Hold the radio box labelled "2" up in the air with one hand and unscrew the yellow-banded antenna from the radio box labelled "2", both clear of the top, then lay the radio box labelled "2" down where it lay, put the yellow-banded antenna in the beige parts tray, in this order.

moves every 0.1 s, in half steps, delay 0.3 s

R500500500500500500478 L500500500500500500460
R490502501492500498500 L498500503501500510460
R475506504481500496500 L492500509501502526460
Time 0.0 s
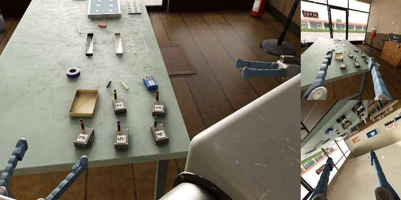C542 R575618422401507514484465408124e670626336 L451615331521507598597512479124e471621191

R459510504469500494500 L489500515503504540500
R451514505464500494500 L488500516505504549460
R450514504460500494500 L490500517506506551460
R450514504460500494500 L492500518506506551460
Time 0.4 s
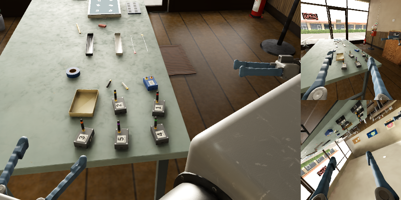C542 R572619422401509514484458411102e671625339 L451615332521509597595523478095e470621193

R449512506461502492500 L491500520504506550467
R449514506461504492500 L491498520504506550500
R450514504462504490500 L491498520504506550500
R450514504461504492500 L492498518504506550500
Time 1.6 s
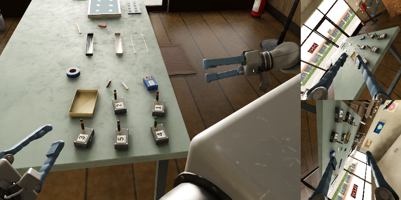C542 R546626425405530505471415456102e673608369 L447614342520520596541587473030e459626203

R451516505463510488500 L498496520502512549500e474500526
R453516506463510488500 L500496521502512549500
R453516506463512488500 L500496521502514549500
R452516508463512488500 L500496521502514549500
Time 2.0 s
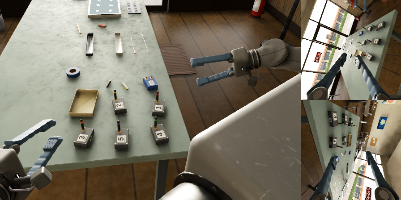C542 R538628425407536502465410476102e670601380 L446614345520525595513595472030e453625207

R450516507466512488500 L498496520502514549500
R451516505466512488500 L500496521502514549500
R451516505464514487500 L500496521502516549500
R451516505464514487500 L501496519502518549500e469490526
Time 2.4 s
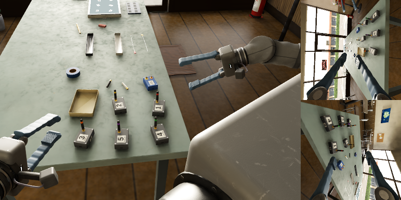C542 R530631426409542500458409498102e664598390 L446613349520530593483595473030e448625211

R451516505466514488500 L501496519500518548500e468490528
R451516505467516486500 L501496519500518548500e470488529
R450516504467516486500 L503496520500518548500
R450516504467516486500 L503496520500518548500
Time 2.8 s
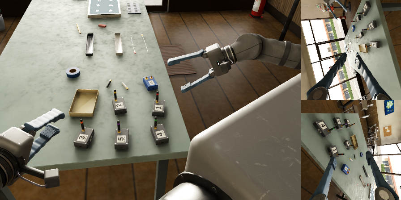C542 R522634427413549497452415519102e656603396 L446612352520534592455587477030e443623216

R450518504467516486500 L503496520501520547500
R452518503467518486500 L503496520501520547500
R451518505467518486500 L503496520501522547500
R451518505467518486500 L503496520500522546500
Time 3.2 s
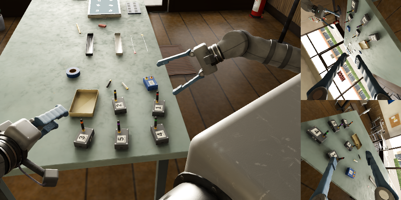C542 R514636427417555495448424539102e646608400 L447612355519540590432571483030e438620220

R451520505468518484500 L504496518500522546500
R452520503469518485500 L504496518500522546500e474488538
R452522503470520483500 L505496519500522546500
R453522501470520483500 L505496519500524546500
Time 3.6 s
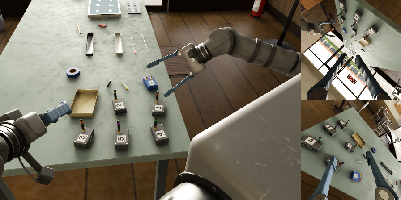C542 R506639428421560492447438557102e635612404 L447611358519544588414550493030e432617225

R452522503470522483500 L505496519500524546500
R452522503470522483500 L504496518498526545500
R452524503472522484500 L505496519498526545500
R453526501472522484500 L505496519498528545500
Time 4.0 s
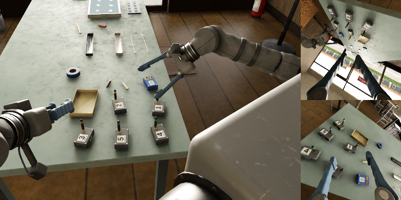C542 R498643428426566489449454573102e624614407 L448611362518550585404526505030e428615232

R456528501472522484500 L505496519499528543500
R456528501473522483500 L505496519499528543500e484494548
R458530502473522483500 L505496519497528542500e486494549
R459532500473524483500 L508496518497530542500
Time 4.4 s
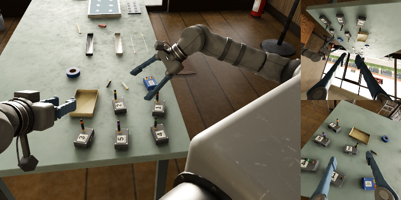C542 R490647428430571487455472585102e613616409 L449610365517555582402501520030e425613239

R462534499473524483500 L505496519497530542500
R467538497476524482500 L506496517497530542500
R474532497481520485500 L506496515497524533500
R485520498 L504498509498516520500
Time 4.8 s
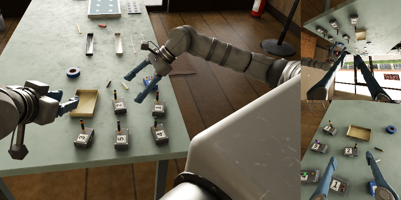C542 R483652429436575484465490593102e603616410 L450609368516561578409479536030e422611247

hold
hold
hold
R500502500500500500500 L500500500501502503500
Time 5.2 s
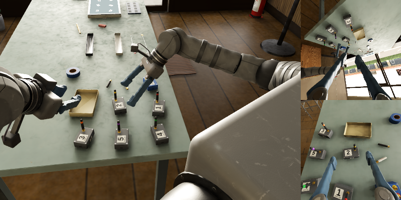C542 R480656428439578483472500596102e597617410 L450609370516564575417467546030e421610251

R500504500 L502498505499510513500
R498506499 L505498512498520524500
R497508501 L506496517497528533500
R496508500 L508498518496532536500
R497508498 L506496517495534538500
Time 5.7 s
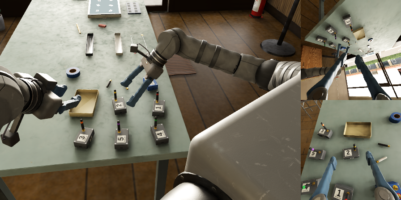C542 R480657428440578483472500596102e597617410 L450609370516565575420464548030e420609253

R497508498 L508498518495534538500
R497510498 L506498517495536538500e496488553
R496510500 L508498518496536536500
R496510500 L508496518496536536500
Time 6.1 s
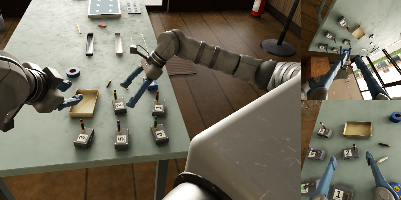C542 R479658428440578483472500596102e596617410 L452608373515570570439451562030e419607261

R496510500 L508498518494536536500
R497508498 L508498518495538534500
R497508498 L508498518493538533500
R497508498 L509498517493540533500
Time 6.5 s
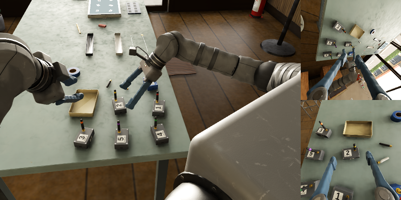C542 R479660428440578483472500596102e596618409 L453608376514575565464442573030e418605269

R496508500 L509498517493540533500
R496508500 L509498517493540533500
R496508500 L506498517494540531500
R497508498 L508498518492540530500e508484548
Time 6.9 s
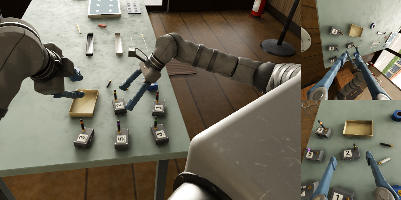C542 R478661428440578483472500596102e595619409 L454608379513580559492441581030e418601277

R498508499 L506500517492542530500e509486549
R497508498 L509500517492542527500
R497508501 L509500517492542527500
R496508500 L509500517492542527500
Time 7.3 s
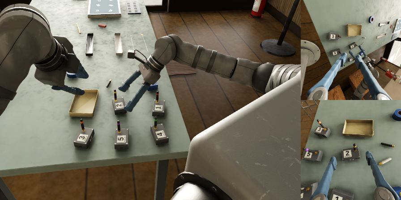C542 R477662427440578483472500596102e595619408 L455608382511584553521446581030e419598285

L511500518490544526500
R497506498 L509500517491544525500
R497506498 L509500517489544524500
R497508498 L509500517490544522500
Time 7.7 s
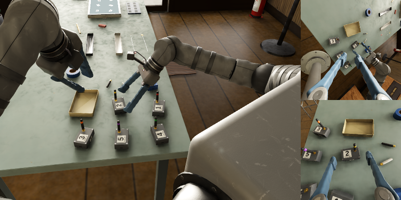C542 R477664427440578483472500596102e594620408 L457608384510588546548455576030e420595292

R498508499 L509500517490546522500
R498508499 L509502517490546522500e519488543
R498506499 L509502517491546520500
R498506499 L509504517489546519500
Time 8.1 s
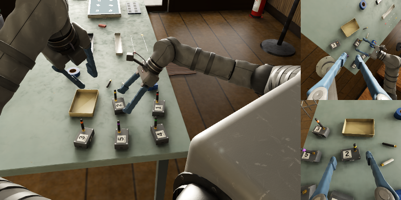C542 R476665427440578483472500596102e593620408 L458608387508592538571468563030e422591299

R497506501 L509502517489546519500
R498506499 L509502517487546518500
R497506501 L509504517488546516500
R498506499 L509504517487548515500
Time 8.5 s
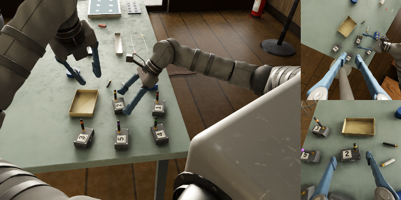C542 R476666427440578483472500596102e593621407 L460608390507595530588480543030e425589306

L510506515488548514500
R498504499 L510506515486548513500e518472533
R497504501 L510506515486548513500e518470533
R496506500 L508508514487548511500e516464529
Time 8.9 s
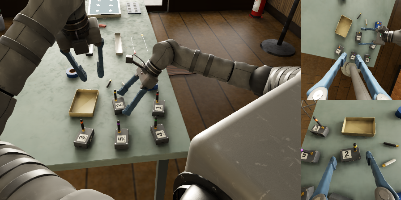C542 R476667427440578483472500596102e593621407 L461609393505597522598491519030e429586313

L508508514487548511500e518466529
R498504499 L508508514486548508500e517462528
R498504499 L508508514484548507500e520464530
R498504499 L508510514485548506500e521462528
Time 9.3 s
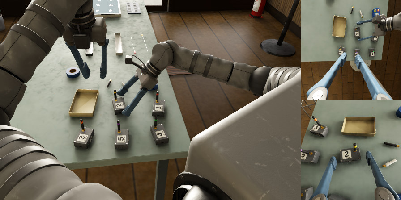C542 R475668427440578483472500596102e592621407 L463610395503599513600498492030e432580318

R498504499 L507512513485546506500e524470527
L504508509489534503500
hold
hold
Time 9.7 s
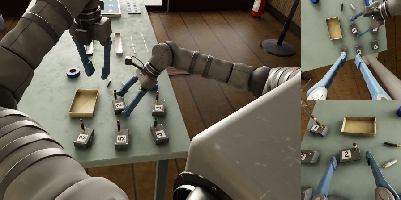C542 R475668427439578483472500596102e592621407 L464612397501600503594500465030e435574323

hold
hold
R500500500500500500460
R500500500500500500460
